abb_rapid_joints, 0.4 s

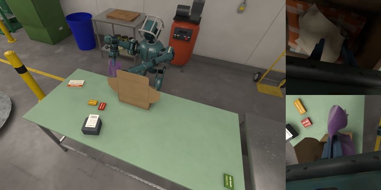R joints 126 34 -94 78 -75 101 -45, 521 -192 1099, 28 1 -96, -96 0 -28, 3. L joints 101 -21 -118 15 110 -96 33, 603 0 883, 7 24 -97, 0 -97 -24, 44. Torso joints 245. Base. Camera 1434 411 1857, -64 -22 -74, -35 94 2
T_ROB_R: MoveAbsJ [126.3,34.1,-93.7,77.9,-74.8,100.6,-45.2], vmax, fine, tool0;
T_ROB_R: g_MoveTo 2.7;
T_ROB_L: MoveAbsJ [100.7,-20.6,-118.1,15.3,109.6,-96.1,32.7], vmax, fine, tool0;
T_ROB_L: g_MoveTo 43.9;
Set_torso [245.2];
Set_base [0.0,0.0,0.0];

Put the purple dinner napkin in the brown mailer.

T_ROB_R: MoveAbsJ [126.2,34.2,-93.7,78.1,-74.8,100.5,-45.1], vmax, fine, tool0;
T_ROB_R: g_MoveTo 0.0;
T_ROB_L: MoveAbsJ [111.2,-12.1,-115.7,31.7,114.3,-93.3,38.8], vmax, fine, tool0;
T_ROB_L: g_MoveTo 69.9;
Set_torso [246.2];
Set_base [0.0,0.1,0.0];
